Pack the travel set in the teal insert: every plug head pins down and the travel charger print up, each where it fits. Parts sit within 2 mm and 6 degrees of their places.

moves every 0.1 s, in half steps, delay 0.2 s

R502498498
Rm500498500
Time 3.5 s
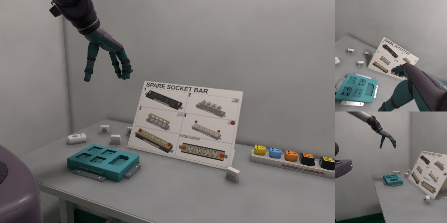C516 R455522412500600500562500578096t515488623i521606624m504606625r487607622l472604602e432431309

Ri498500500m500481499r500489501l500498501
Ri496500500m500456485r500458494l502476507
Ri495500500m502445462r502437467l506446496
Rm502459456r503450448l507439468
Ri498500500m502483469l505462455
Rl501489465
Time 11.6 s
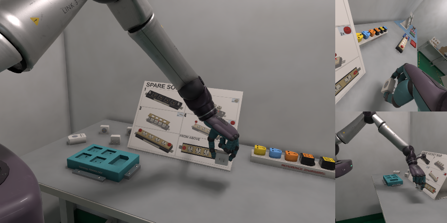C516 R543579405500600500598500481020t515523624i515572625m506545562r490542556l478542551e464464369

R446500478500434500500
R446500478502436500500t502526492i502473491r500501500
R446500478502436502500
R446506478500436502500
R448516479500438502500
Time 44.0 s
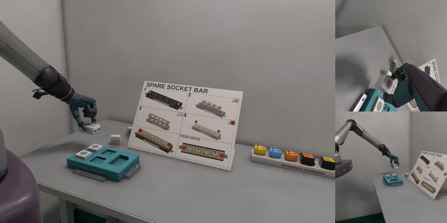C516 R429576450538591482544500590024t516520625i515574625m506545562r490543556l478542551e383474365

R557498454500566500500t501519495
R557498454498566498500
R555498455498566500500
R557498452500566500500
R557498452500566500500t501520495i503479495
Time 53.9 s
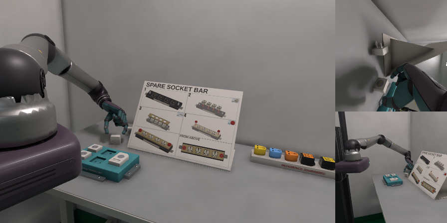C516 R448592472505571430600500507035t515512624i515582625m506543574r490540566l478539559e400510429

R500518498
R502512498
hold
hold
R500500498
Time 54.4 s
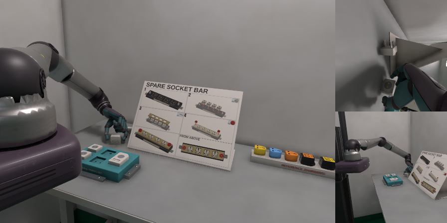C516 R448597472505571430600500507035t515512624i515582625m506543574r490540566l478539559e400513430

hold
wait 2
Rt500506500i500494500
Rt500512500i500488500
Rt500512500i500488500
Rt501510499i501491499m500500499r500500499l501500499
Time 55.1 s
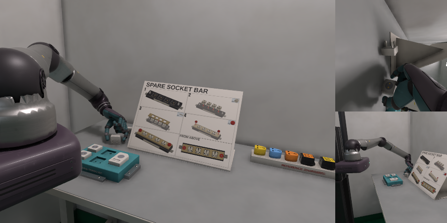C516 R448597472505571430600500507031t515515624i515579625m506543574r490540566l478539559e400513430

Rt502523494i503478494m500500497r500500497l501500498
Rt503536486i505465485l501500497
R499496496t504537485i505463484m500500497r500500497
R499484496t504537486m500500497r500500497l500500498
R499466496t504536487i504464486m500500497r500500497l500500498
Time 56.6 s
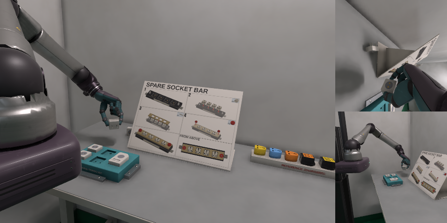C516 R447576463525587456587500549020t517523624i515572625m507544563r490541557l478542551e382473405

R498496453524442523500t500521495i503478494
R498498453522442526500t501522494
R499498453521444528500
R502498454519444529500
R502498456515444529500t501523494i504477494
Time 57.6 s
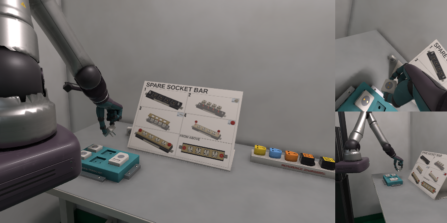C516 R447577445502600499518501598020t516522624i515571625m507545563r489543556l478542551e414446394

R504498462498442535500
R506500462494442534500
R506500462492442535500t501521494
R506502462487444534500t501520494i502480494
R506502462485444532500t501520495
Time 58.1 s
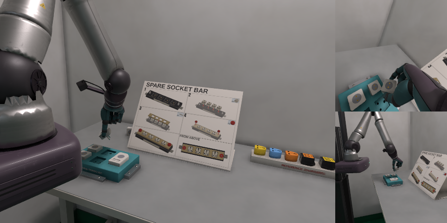C516 R446576437478597494474500596021t515522625i516571625m507545563r489543556l478542551e434449400

R504502464482444529500
R504502464480444527500t502523494i503477494
R502502465479444525500t502525493i503477493
R502504465477444524500
R501504467474444522500t502524493
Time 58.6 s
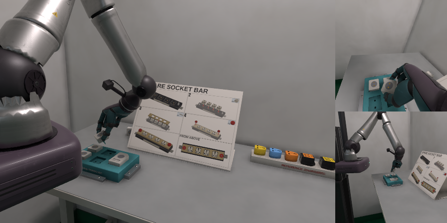C516 R445576428464588469435500576021t515522624i516571625m507545563r489543556l478542551e442459410

R499506469475448518500
R498508474479456515500
R497510478482466510500
R498512484485474507500
R497516488491482504500
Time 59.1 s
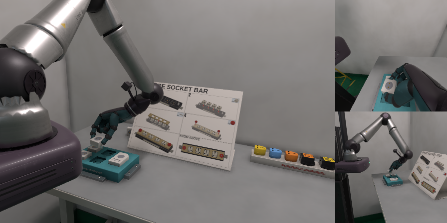C516 R446577421470575441411500546020t515522624i517571625m507545563r489543556l478542551e443469419

R498520492
R499518496498496500500
R501516496t504524494
R502512498
R500510498
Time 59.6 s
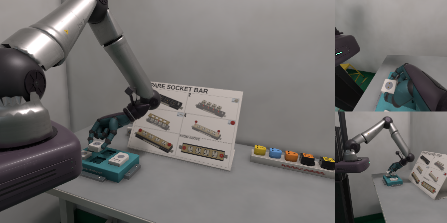C516 R445581419475570434407500536020t515522624i517571625m507545563r489543556l478542551e443474422

R500508498
R500506498t502523494i501478494
hold
Rt502522494i502479494
Rt502520495i503480495
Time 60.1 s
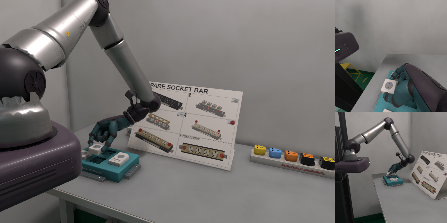C516 R445583419475570434407500536021t516522624i515571625m507545563r489543556l478542551e443476423

Rt501519495i503482495
Rt501518495
R501500496t501518496i503483496
R501504496500500502500t501519495i503481495
R503510495501498504500t501523494i503478494
R503512497t501524493i503477493
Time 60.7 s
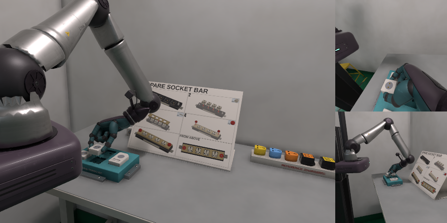C516 R445583419475570434407500536021t516522624i515571625m507545563r489543556l478542551e443476423

R503512497498498502500
R501510496
hold
R500502498500500502500
R500500498
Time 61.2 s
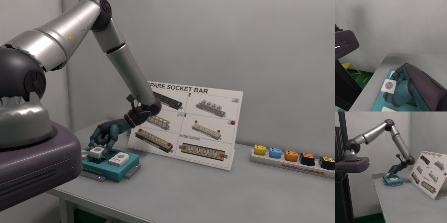C516 R446586418474569433406499535020t516522624i515571625m507545563r489543556l478542551e445479424

hold
hold
hold
Rt501523494i503478494
R501500496
hold
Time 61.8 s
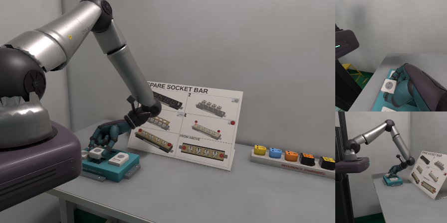C516 R446586419473569433406498535020t515522624i516571625m507545563r489543556l478542551e445479424

hold
R502502498500500498500t502522494
R500504498499500496500
R500506498499502496500
R500506498
R502506498
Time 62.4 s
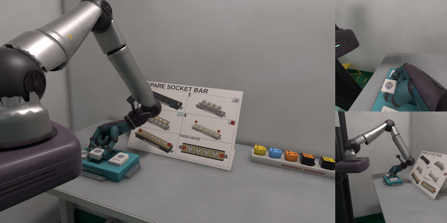C516 R446587418474569433406499535020t515522624i516571625m507545563r489543556l478542551e445480425

R502506498
R500506498
R500510498
R500512498
R502512498
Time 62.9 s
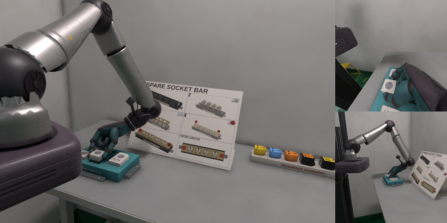C516 R446589418474569433407500536020t515522624i516571625m507545563r489543556l478542551e445481425

R501510496
R501508496
hold
R500502498
hold
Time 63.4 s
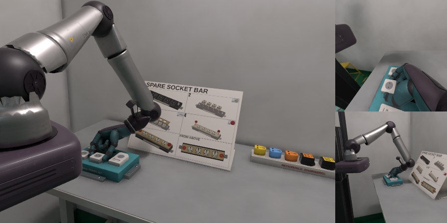C516 R446591418474569433407500536020t515522624i516571625m507545563r489543556l478542551e445483426

hold
Rt501511498i501489498
Rt499500500i500500501
Rt500498500i500502500
Rt499496500i500503500
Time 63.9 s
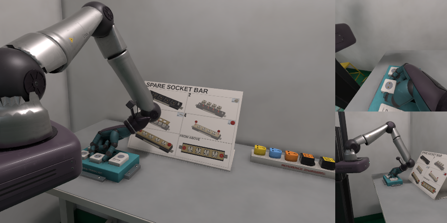C516 R446591418474569433407500536021t516522624i516572626m507545563r489543556l478542551e445483426

Rt499496500i500503499
hold
Rt499497500i500501500
Rt499497500
R502492498t499497500
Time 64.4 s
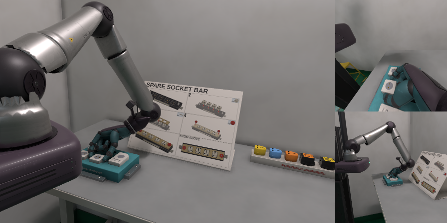C516 R446591418474569433407500536027t516519624i516577625m507545563r489543556l478542551e445483426

R502478498t499497500
R497458503500506500500m500499502r500499502l500499501
R490436510500516500500t500501500m500499506r500498504l501498503
R483432524502532500500t500501500m500498507r500499503l501498506
R477442536502548500500i499500500m500499507r500499506l500500504
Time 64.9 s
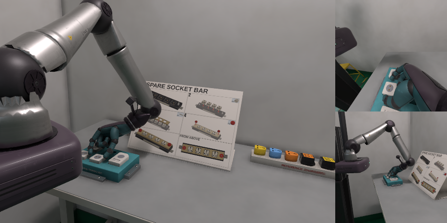C516 R445585419472569434408500539029t515516624i516576626m507544565r490542558l478541552e444478424

R475462543500560500500m500500505l500500502
R476480547500564500500m500501504r500499505l500500502
R476492549500566500500r500500502
R478498548500566500500r500500502
R482498545500566500500l501500501
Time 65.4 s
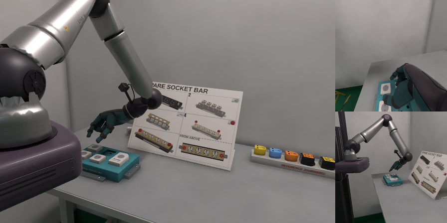C516 R439577430447570452433501574028t515516624i515577626m507543574r490540565l478540558e445469418

R484498545502566500500
R486498544502566500500
R487498544502566500500l500499501e488478484
R491498543502566500500e483480488
R493500543502566500500
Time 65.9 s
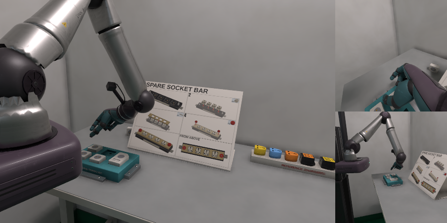C516 R434577442430570484477500597028t515516624i515577626m507544574r490540566l479540559e445463414

R495500542500564500500
R498500544500564500500
R502498543500566498500
R504498542500566498500
R505498542500566498500e446490496
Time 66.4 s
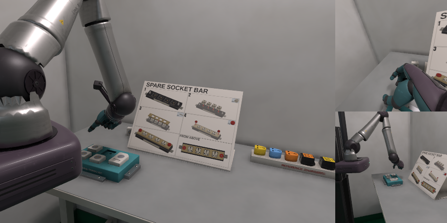C516 R433577454431570519527500596028t515516624i515577626m507544574r490540566l478539559e440459411

R508498543502566498500e436494498
R510498545502566498500e428498498
R512498544502566500500e423500497
R514498544500566500500e417502496
R519498545500566500500e411506496
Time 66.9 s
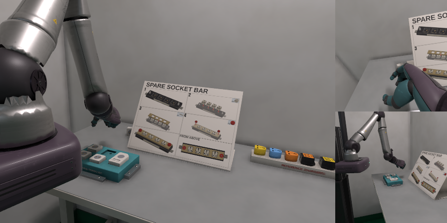C516 R436577465450570550570500571028t515516624i515577626m507544574r490540566l478539559e427458410

R521498547500566498500
R523498548500566498500
R523498548500564498500
R527500545502562498500
R526504543502558500500
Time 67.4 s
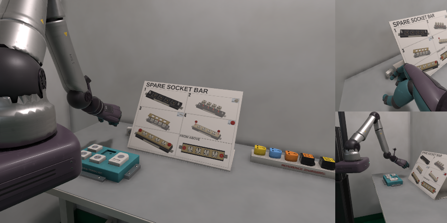C516 R442577476480571568596500528028t515516624i515577626m507544574r490540566l478539559e407460409

R524508542502554500500
R521514538500546500500
R517522529500536500500
R516528517500526500500
R510528506
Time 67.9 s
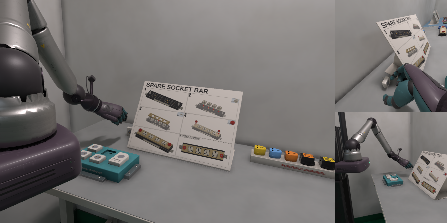C516 R448580486507570571600500490028t515516624i515577626m507544574r490540566l478539559e393470411

R506522501
R502516498500502500500
hold
R500504498
hold
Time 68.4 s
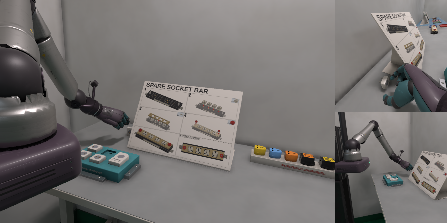C516 R449585487512571570599500484028t515516624i515577626m507544574r490540566l478539559e394475414

hold
hold
R507498503t500493500i500508500e496504501
R512498509t500492500i500509500
R522500517t500493500
R530504524
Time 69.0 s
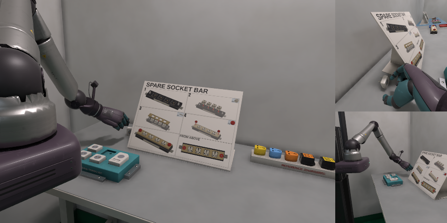C516 R450585487512571570599500483034t515513624i515581626m507544574r490540566l478539559e394476415

R535512529
R535520527
R529532520500498500500
R523538511
R517538504
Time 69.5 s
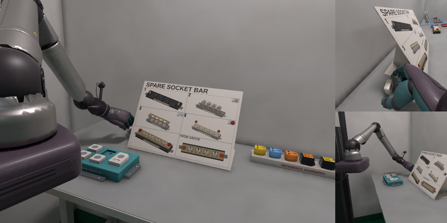C516 R457588493512571570599500484041t515508624i515585626m507544574r490540566l478539559e398481420

R512532499
R505524497
R503518495e493522506
R501510496
R501506496
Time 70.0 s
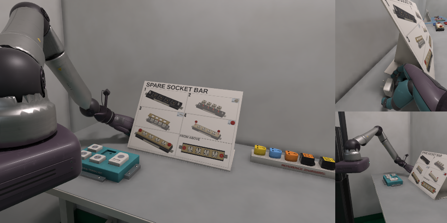C516 R460596494511571570599500484041t515508624i515585626m507544574r490540566l478539559e398487423

R501502496
hold
R502500498
hold
hold
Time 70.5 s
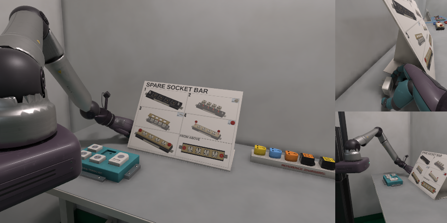C516 R460597494511571570599500484041t515508624i515585626m507544574r490540566l478539559e397489423

hold
Rt500507500i500496500
Rt500513500i500490500
Rt500512500i500489500
Rt500510500i500488500
Rt500503499i501494499
Rt501516496i502482495m500500498r500500498l501501498
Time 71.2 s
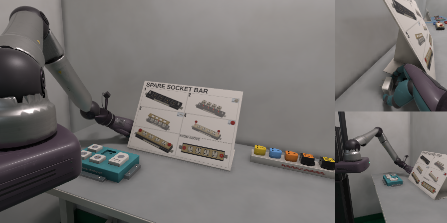C516 R460597494511571570599500484024t515520624i515575626m507544574r490540566l478539559e397489423

Rt503531490i505469489m500500497r500500497
Rt505540484i506463484m500500497l501501497
R500496498m500500497r500500497
R494490499t505540484i504462483m500500497r500500497l500500498
R486480501t504537486i506463485m500500497l500500498
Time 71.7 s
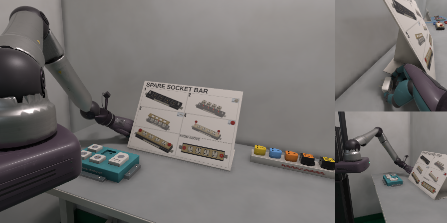C516 R460597494511571570599500484019t515523624i516571625m507544571r490540563l479540557e397489423

R475460506t503533488i506467488m500500497r500500497l500500498
R467442508498496500500t503528491i504472491m500500497l500501498
R463416498492484502500t503525493i504476493m500500497r500501497l500501498
R463402482484468502500t502522494i504479494m500500497l500501498e507398443
R466414469475454500500t502519495i502480495r500501498l500501498
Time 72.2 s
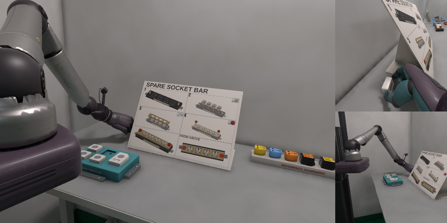C516 R455590496510571570599500486020t515523624i515571625m507544566r490540559l478541553e398479419

R468442460471446498500i502481495m500501498r500501498
R470470458469442497500t502521495i502479495
R470486458468442495500t502524493i503477493r500501499
R472494457469442491500t502526492i503475492r500501499
R474496459471440488500
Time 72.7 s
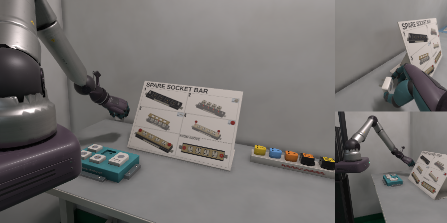C516 R447576488488584553597499523021t515522624i515571625m507545563r490542556l478542551e403461408

R476496458472440486500i503475492
R478496458474440483500
R478496458475440481500
R480496457477440479500t502525493i504476493
R482496459480440476500
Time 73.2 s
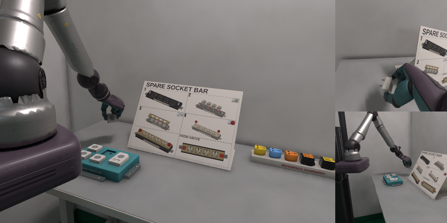C516 R441576478480595525577500563020t515523624i515571625m507545563r490543556l478542551e415452403

R484498457482440475500t502523493i503477493
R486498456484442473500
R490498455485442473500
R490498455489442472500
R493498452493442471500t502523494i504478494
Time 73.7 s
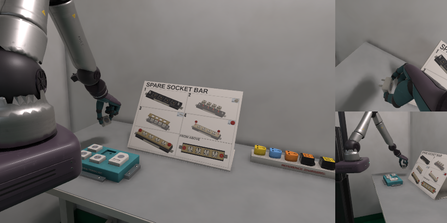C516 R438576468493600504541500591020t515522624i515571625m507545563r490543556l478542551e421447398

R495498452495440468500
R499498449497440468500i503478494
R501498449501440469500
R502500448503442470500
R506500447507442470500
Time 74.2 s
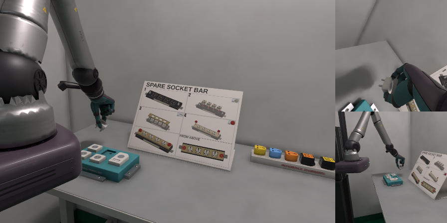C516 R437576458517599501496500600021t515522624i515571625m507545563r490543556l478542551e425444394

R510502446509442469500
R514502445512442471500
R516500445514442472500
R520500444517442474500
R524502443519440475500
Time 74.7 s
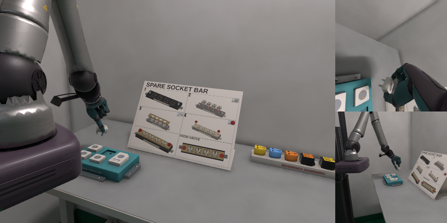C516 R440576447535591519452500588021t515522624i515571625m507545563r490543556l478542551e429443392

R526504445522440479500
R530506444522442481500t501522494i503479494
R529506448521448485500
R527508455520454487500
R523510464517464492500
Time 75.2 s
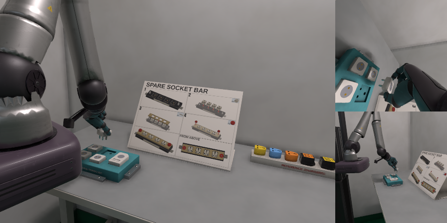C516 R446576437535579550418500558021t515522624i514571625m507545563r490543556l478542551e440447398

R518512471513474495500
R512516481509484496500
R508518488505490497500
R505518495
R503516497
